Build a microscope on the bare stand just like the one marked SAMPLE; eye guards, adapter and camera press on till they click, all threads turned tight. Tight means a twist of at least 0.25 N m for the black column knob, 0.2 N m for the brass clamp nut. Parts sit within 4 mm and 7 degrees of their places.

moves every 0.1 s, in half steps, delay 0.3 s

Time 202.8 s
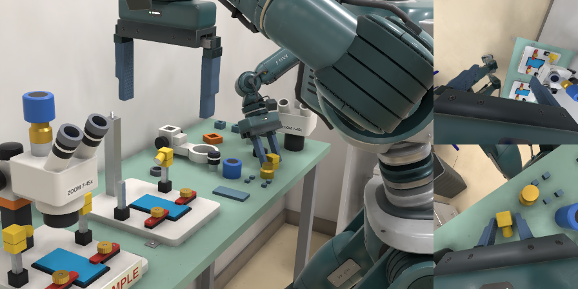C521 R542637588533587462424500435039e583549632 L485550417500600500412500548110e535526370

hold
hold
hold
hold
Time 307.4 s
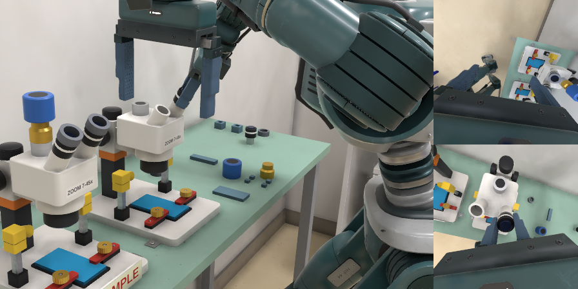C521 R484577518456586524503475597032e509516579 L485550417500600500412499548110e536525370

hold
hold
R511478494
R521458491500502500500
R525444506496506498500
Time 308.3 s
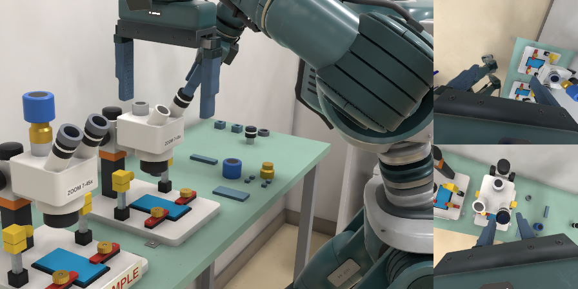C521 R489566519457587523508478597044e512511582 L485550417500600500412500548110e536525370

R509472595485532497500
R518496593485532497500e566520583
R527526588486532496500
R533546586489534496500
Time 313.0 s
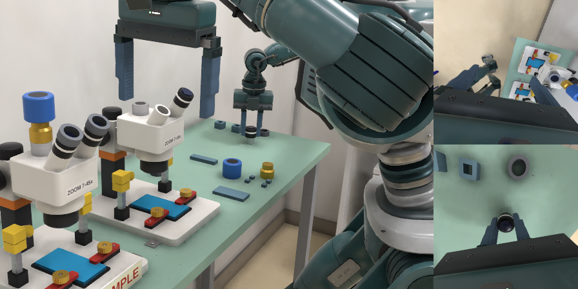C521 R530631633500600501600500496031e600548629 L485550417500600500412500548110e536525370

R461438419511470504500
R460440414510470503500
R461440416508470504500
R460438414508468504500
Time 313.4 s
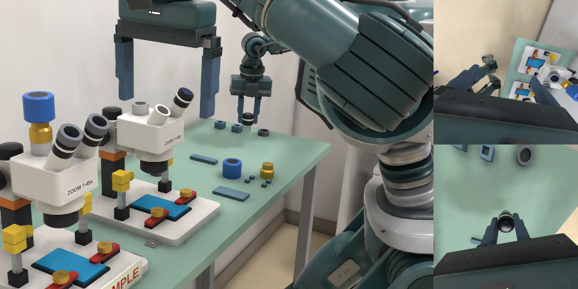C521 R524617620497600506599502513031e599547629 L485550417500600500412500548110e536525370

R461440416511468504500
R460442417511468504500
R458440416509468505500e407474505 Le500500500
R460438414508468504500e402464499
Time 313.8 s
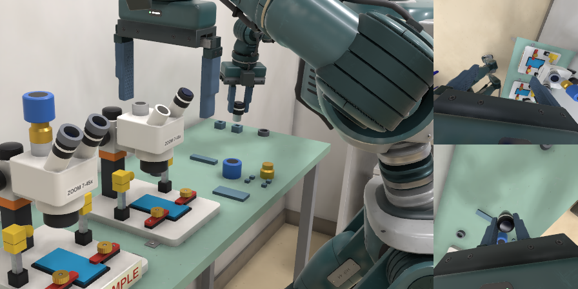C521 R516604602492599512594503535031e586546632 L485550417500600500412500548110e536525370

R460438417508470504500e395456487
R460440414510468503500
R458440416511468504500
R458440416509468505500
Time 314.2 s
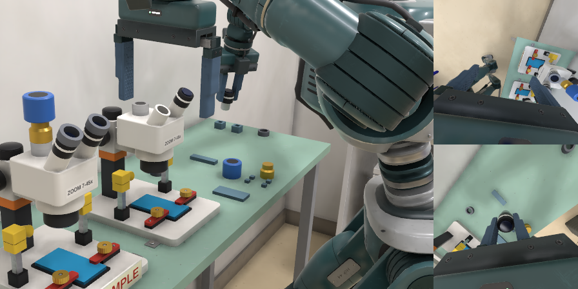C521 R507591584486598517583503556031e565539631 L485550417500600500412500548110e536525370

R460440414509468505500
R459438413508468504500e413444442
R458440416508470504500e423442436
R457438414509470505500
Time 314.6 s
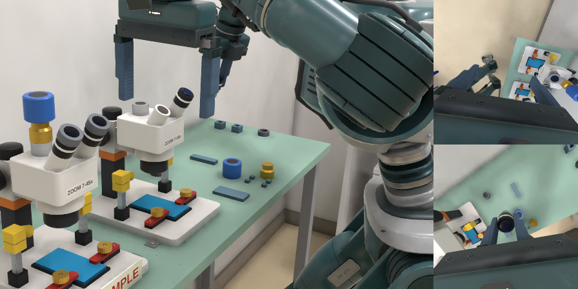C521 R498578565478596520567500574031e543528622 L485550417500600500412500548110e536525370

R457440414509468505500
R459440410509468505500
R463450409511468504500
R467464401514466504500
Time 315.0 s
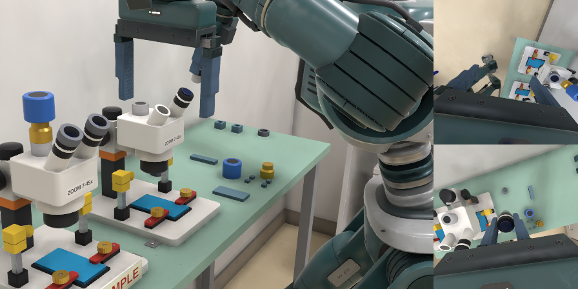C521 R490565546471593521549496587031e527517607 L485550417500600500412500548110e536525370

R475486395514466504500
R484508393515468503500
R493526395515468503500e461490396
R497538400515470503500e467496398
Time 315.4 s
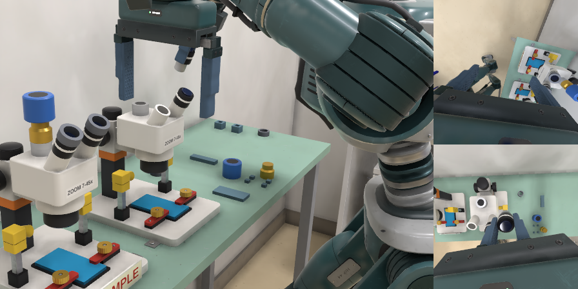C521 R483558525463590521527488596031e516510588 L485550417500600500412500548110e536525370

R497538423512478503500
R496532450508486501500
R496520475503492500500
R497510490501496502500
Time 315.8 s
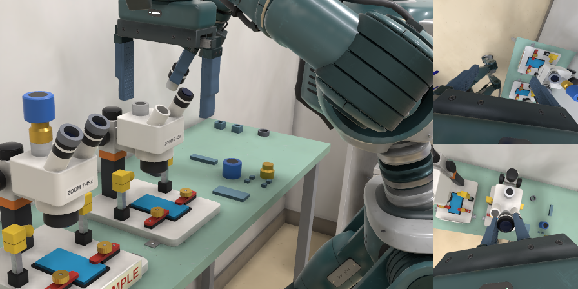C521 R482564505457587524507477597031e509509567 L485550417500600500412500548110e536525370

R500504497
hold
R500500500
hold
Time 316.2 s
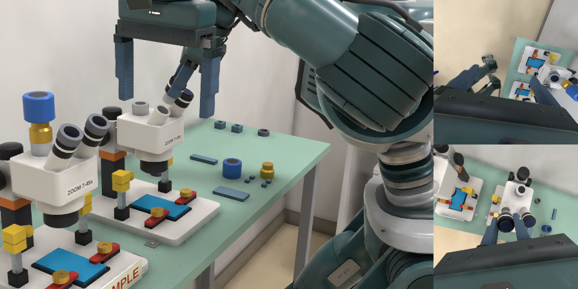C521 R482567501455586524504475597031e508510563 L485550417500600500412500548110e536525370

hold
R492512503
R488524507
R486526508
R489522506
R492512503
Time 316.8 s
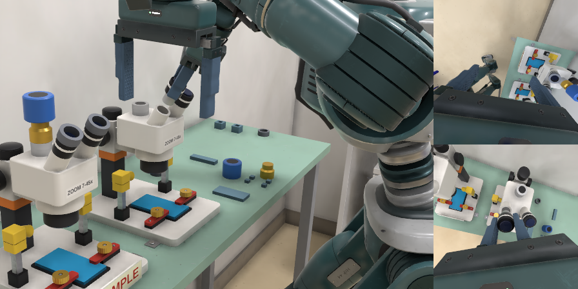C521 R481569502455586524504475597031e507511564 L485550417500600500412499548110e536525370

hold
hold
hold
R497508502
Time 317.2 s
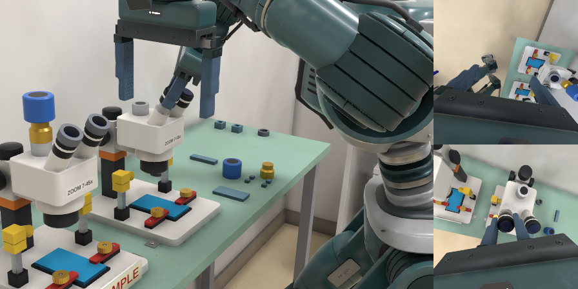C521 R479573503455586524504475597031e506513565 L485550417500600500412500548110e536525370

R494516505
R491520505
R491516505
R494510502
R498504501
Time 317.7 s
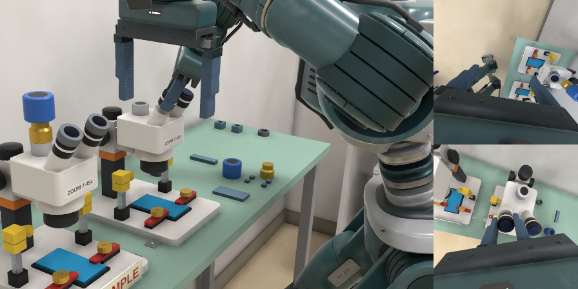C521 R478575504455586524504475597031e506514565 L485550417500600500412500548110e536525370

hold
hold
R500502500500500500512
hold
hold
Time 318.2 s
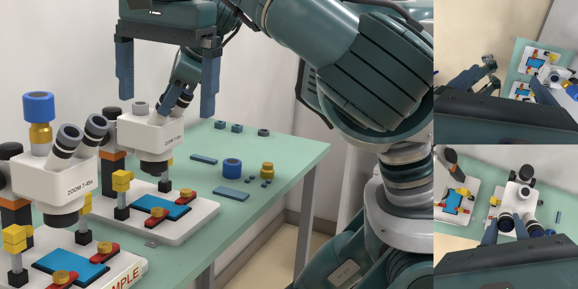C521 R477577504455586524504475597031e505515565 L485550417500600500412500548110e536525370

hold
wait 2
R509478495
R519458492
R529450508496504498500
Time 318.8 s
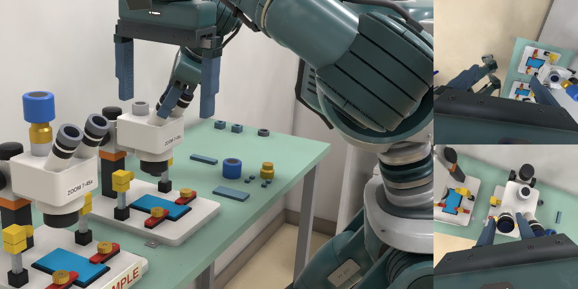C521 R477577504455586524504475597043e505515565 L485550417500600500412500548110e536525370

R531454532493510495500
R525464567488516494500
R521478591485520494503
R520484602485522494500
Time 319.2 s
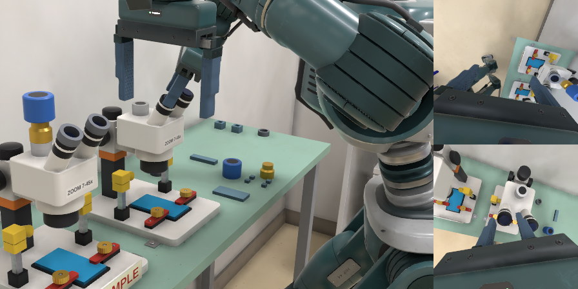C521 R481569505457587523506477597043e508511569 L485550417500600500412499548110e536525370

R520488602485524491500
R510506597484526490500
R501528591484528490500
R489560573487526490500e533542563
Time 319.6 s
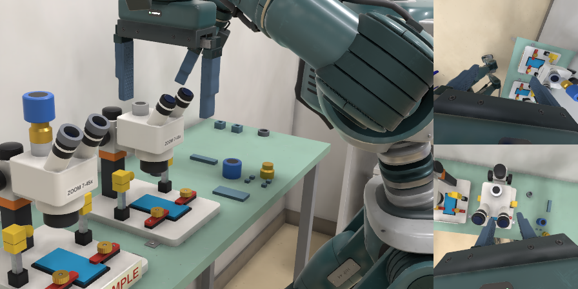C521 R486564524464591519519487597046e516513591 L485550417500600500412500548110e536525370

R479582557490526490500
R473590547490526490500
R472590545490526490500
R472590545490524490500
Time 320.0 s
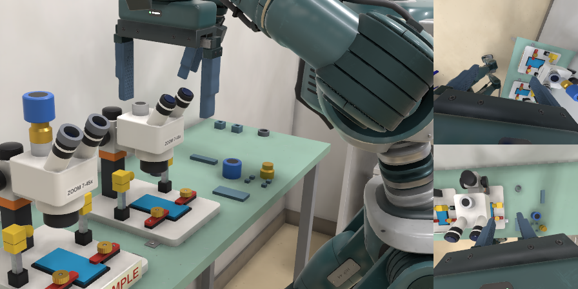C521 R485572542474595515537495593046e523522606 L485550417500600500412500548110e536525370

R472590545490524490503
R473592547490524490500
R473590547491524492500
R472590545490526490500e505542509
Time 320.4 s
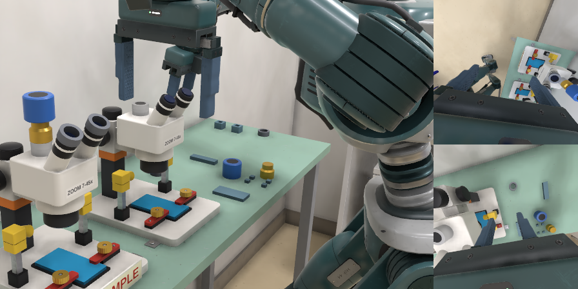C521 R479592551484598512553499585047e525534611 L485550417500600500412499548110e536525370

R472590545490526490500e504538505 Le497504500
R472590545491524492500e500536500
R475588543491522492500
R481568531492518493500
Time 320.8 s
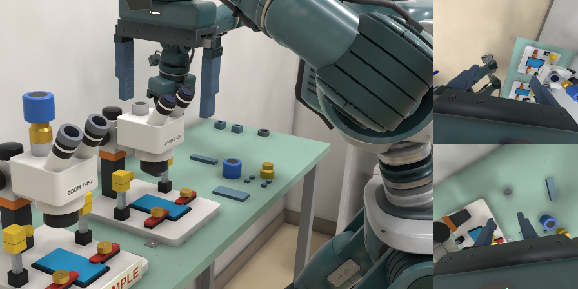C521 R473611561494600506568500573049e526543613 L485550417499600500412499548110e535525370

R489554519495512497500
R493532508
R497516502
hold
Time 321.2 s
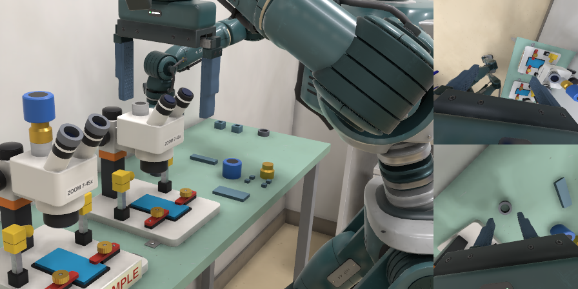C521 R469628569500600501578499562049e525551613 L485550417500600500412500548110e535526370

hold
R500500500
hold
hold
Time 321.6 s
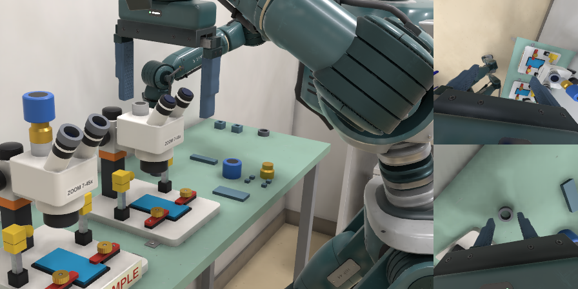C521 R468632570500600501579500562049e525552613 L485550417500600500412500548110e535526370

R500514500
R500528500
R500536500
R498532501
R500520500
hold
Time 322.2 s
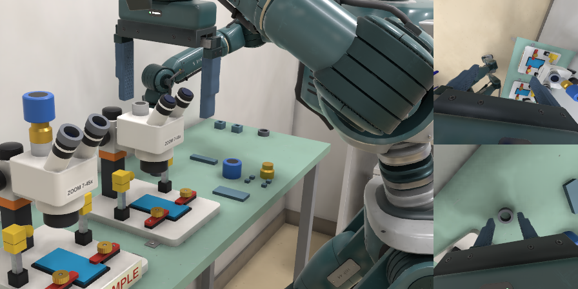C521 R468635570500600501579500562049e525554612 L485550417500600500412500548110e535526370

R500500500500502500500
R500500500500502500460
R500500500500500500460
R500498500500500500460
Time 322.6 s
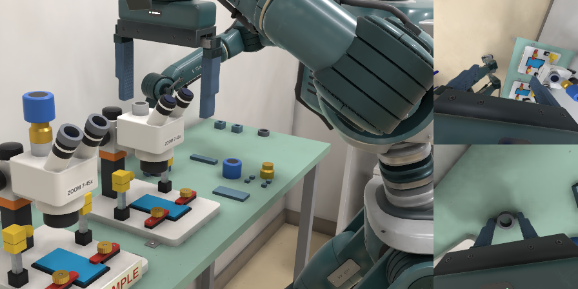C521 R468639570500600501579500562049e524555611 L485550417500600500412500548110e535526370

R500498500500500500461
hold
hold
hold
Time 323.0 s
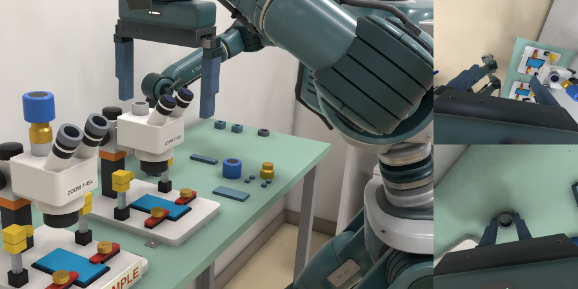C521 R468639570500600501579500561035e524555611 L485550417500600500412500548110e535526370

hold
R502474499500498500500
R505446493501496502500
R514422479507488505500
R527414463511478507500
R532408457512472508500
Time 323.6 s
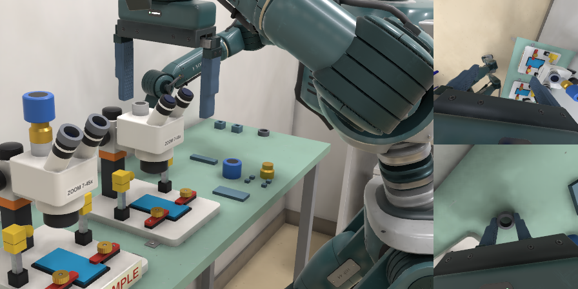C521 R468633570499600501578500562035e525553612 L485550417500600500412500548110e535526370

R532408454513472510500e500448500 Le500498500
R532408454513472510500e495446494
R532410454513470510500
R534408453512470508500
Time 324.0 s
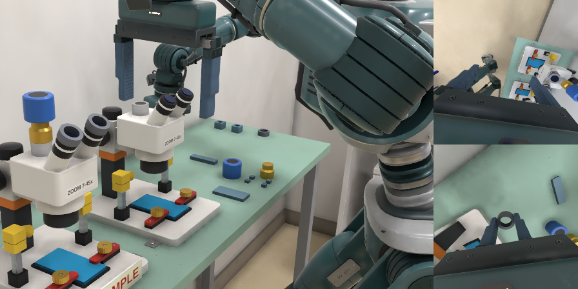C521 R474614561491599508566500575035e526543613 L485550417500600500412500548110e535526370

R532408454512472508500
R531410452513472510500
R531410452513472510500
R531410452513472510500e489440470
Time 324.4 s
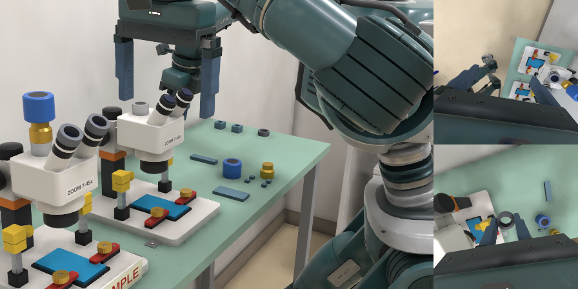C521 R481594551481597514549496587035e524533611 L485550417500600500412500548110e535526370

R531410449513472510500e489436463
R527420440513470510500e483438450
R521432427515470509500
R510456410517470509500
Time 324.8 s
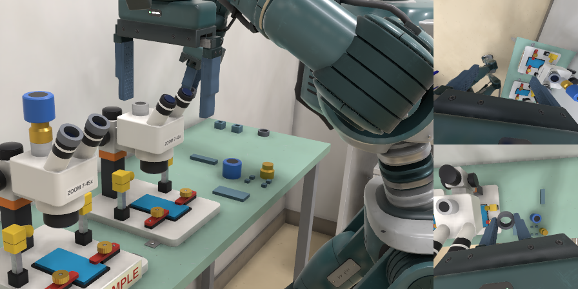C521 R488575541470594519530491595035e522520604 L485550417500600500412500548110e535526370

R501478402519474508500
R495498420515480506500
R492508448508486504500
R494510474502492503500
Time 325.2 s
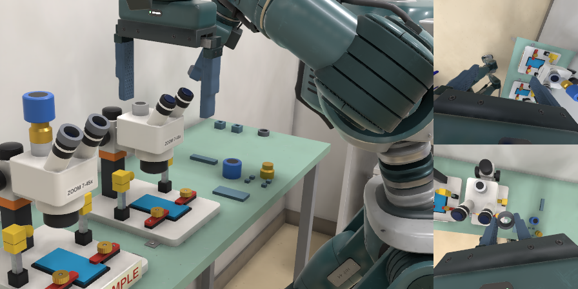C521 R491564522460589523510480597035e514510585 L485550417500600500412500548110e535526370

R496506488501496502500
hold
R499500498
hold
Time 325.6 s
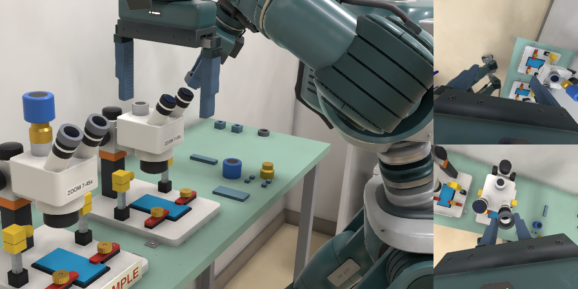C521 R490566515456587523504476597035e511509577 L485550417500600500412500548110e535526370

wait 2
R494514505
R488526507
R486528508
R488522507
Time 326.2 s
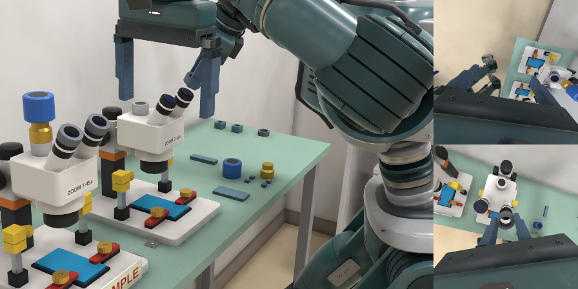C521 R490566515456587523504476597035e511510577 L485550417500600500412500548110e535526370

R489520506
R489522506
R486532508
R482538509
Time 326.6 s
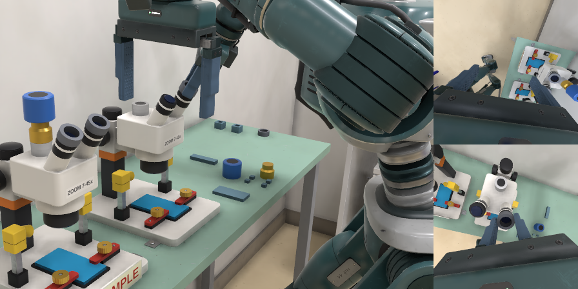C521 R487571516456587523504476597035e510512578 L485550417500600500412499548110e535526370

R483538511
hold
hold
hold
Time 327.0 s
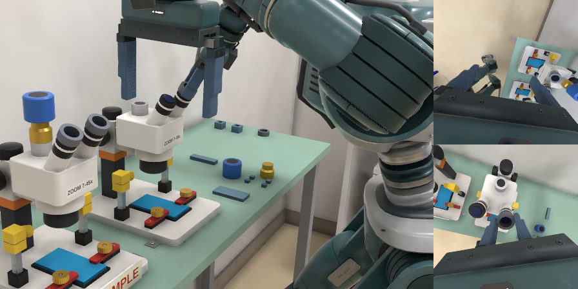C521 R487572516454586523504476597035e510513578 L486550417499600500412499548110e535526370

hold
R494516505500500497500
R500502500
R506492498
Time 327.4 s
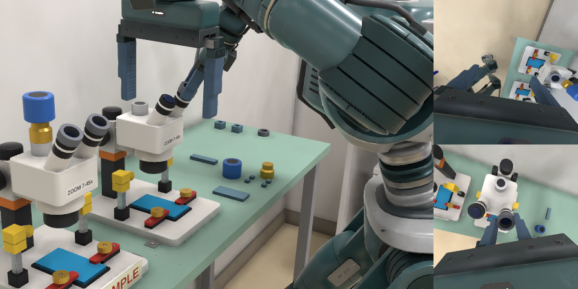C521 R487572516455586523504476597035e510513578 L486550417499600500412499548110e535526370

R509486495
R509486495
hold
hold
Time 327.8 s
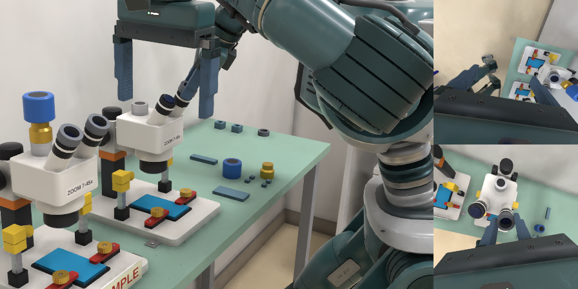C521 R487571516455586523504476597035e510512578 L485550417500600500412500548110e535526370

hold
R498508501
R495514504499500498512
R495512504
hold
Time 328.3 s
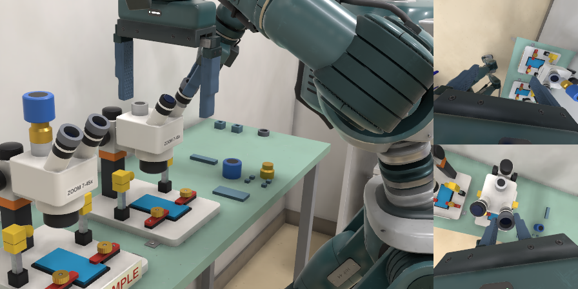C521 R488570516455586523504476597035e510512578 L485550417500600500412500548110e535526370

hold
hold
hold
R512478498500502500500
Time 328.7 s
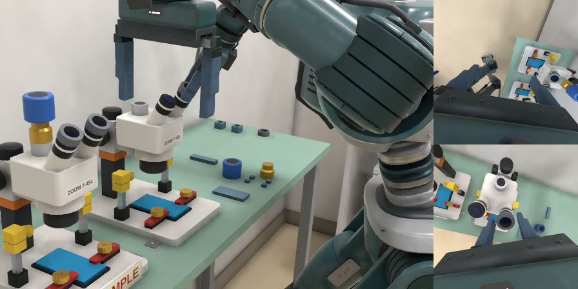C521 R487572516456587523503476597047e510513578 L485550417500600500412500548110e535526370

R522454503498504501500
R520450538493514501500e532476543
R509460582486526498500e547492588
R502468606482532499500e558508608
R501472607482534499500e564516605
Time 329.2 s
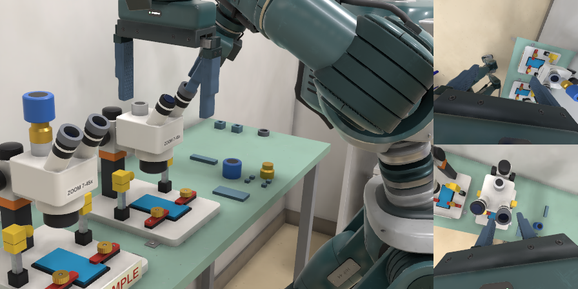C521 R490564519456587523508478597047e513509582 L485550417500600500412499548110e535526370

R502476606482534499500
R507482605483534498500
R514496604483534498500
R520512599483534498500
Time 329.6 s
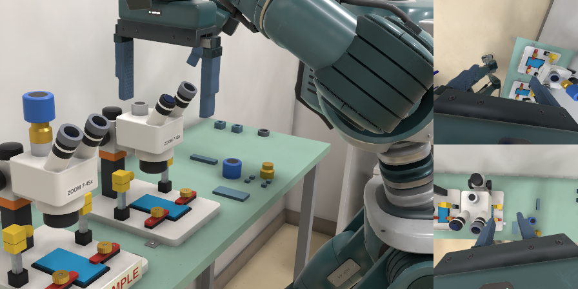C521 R490558542462590520532492595047e526512604 L485550417500600500412499548110e535526370

R529530594483536498500
R537546588485536497500
R543558586486536496500
R543562583486534496500
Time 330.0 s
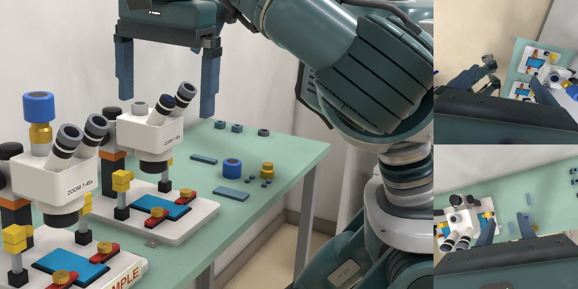C521 R494560563469593517554503584047e543522621 L485550417500600500412499548110e535526370

R545564582488536497500
R545564582488536497503
R545564582489536496500
R545564582489536496500
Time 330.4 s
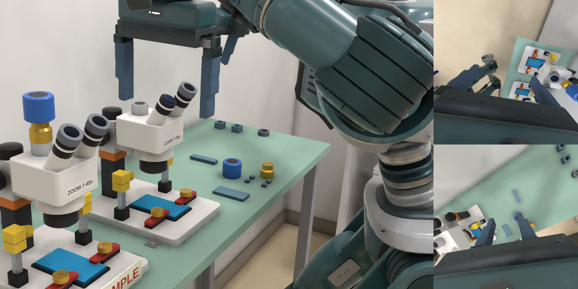C521 R503573581475596514574509566047e564535631 L485550417500600500412500548110e535526370

R545564582491536495500
R546564583491536495500
R543562583492536496500e580530482 Le502500499
R543564583493538495500e572526481
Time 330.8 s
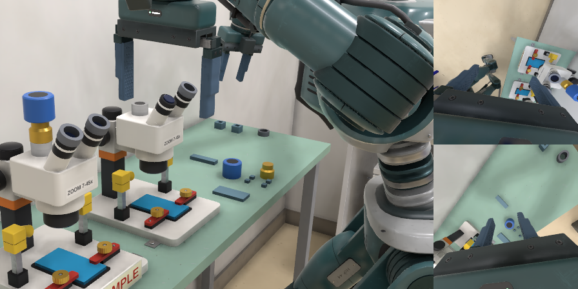C521 R513587599482598512589511543050e586545632 L485550417500600500412500548110e535526370

R542562582493536495500e561522480
R545564582492536493500
R544562580491536495500
R545564582492538493500
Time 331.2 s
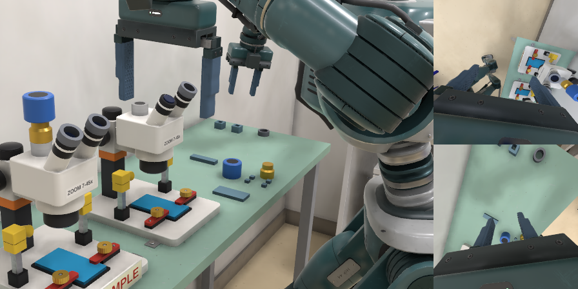C521 R522601617489599510598509517050e602550628 L485550417500600500412499548110e535526370

R543562583493536495500
R543564583493536495500
R545564582492536493500e502506499
R541562577492536493500
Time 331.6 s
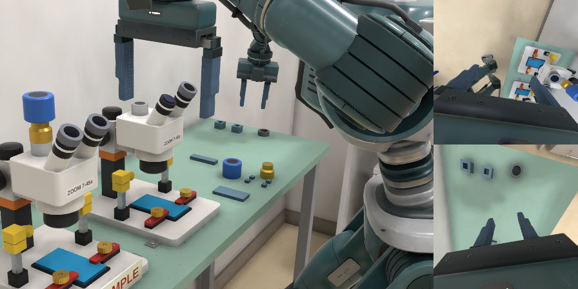C521 R532614635495600506599505490050e609551625 L485550417500600500412500548110e535525370

R530554560495528497500
R520544538499516498500
R509530518500508500500
R503514508500504500500
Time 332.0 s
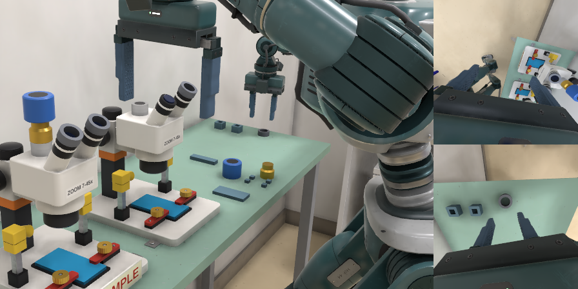C521 R540627651500600501594500466050e608551625 L485550417500600500412500548110e535526370

R501504502
R500502500
hold
hold
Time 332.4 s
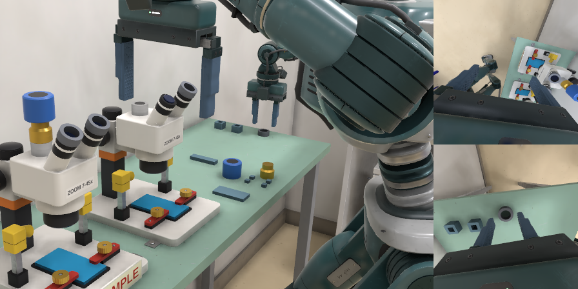C521 R542631653501600501592500462050e607551626 L485550417500600500412500548110e535526370

hold
R500514500
R500528500
R500534500
R500530500
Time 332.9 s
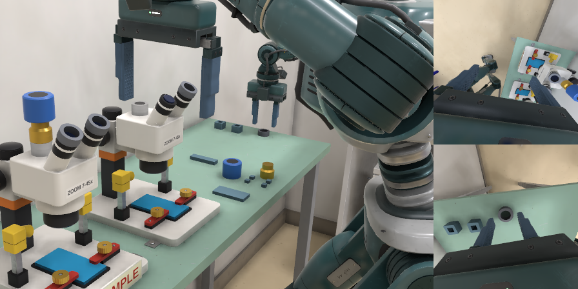C521 R541632653501600501593500462050e606551626 L485550417500600500412500548110e535526370

R500518500
hold
hold
R500500500500500500460
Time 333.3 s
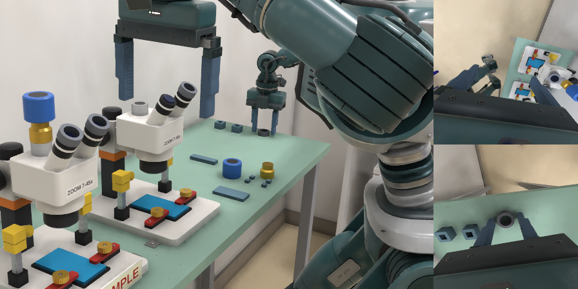C521 R542638653501600501593500462050e604550627 L485550417500600500412500548110e535526370

R500500500500500500460
R500500500500500500460
R500500500500500500460
hold
hold
